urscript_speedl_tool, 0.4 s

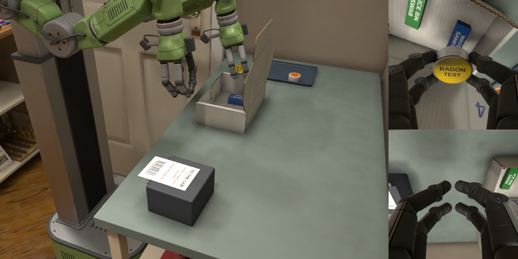R -29 429 826, 16 98 -6, 38 -1 93, 4, tips 19 -10 147, 18 10 147, -18 10 147, -18 -10 147. L 140 469 1044, 27 96 -3, 2 2 100, 42, tips 19 28 146, 18 -30 146, -18 -30 146, -18 27 146. Base. Camera 597, 0 55 83, 100 0 0

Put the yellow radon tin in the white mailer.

speedl(in_tool([0.001, -0.002, -0.001, 0.00, 0.00, 0.00]), a=5) # right
rq_move(247) # right
set_thumb([0.000, 0.000, 0.000]) # right
set_index([0.000, 0.000, 0.000]) # right
set_middle([0.000, 0.000, 0.000]) # right
set_ring([0.000, 0.000, 0.000]) # right
speedl(in_tool([0.036, -0.127, 0.207, -0.01, 0.06, 0.26]), a=5) # left
rq_move(201) # left
set_thumb([0.000, 0.000, 0.000]) # left
set_index([0.000, 0.000, 0.000]) # left
set_middle([0.000, 0.000, 0.000]) # left
set_ring([0.000, 0.000, 0.000]) # left
set_base([0.000, 0.000, 0.000])
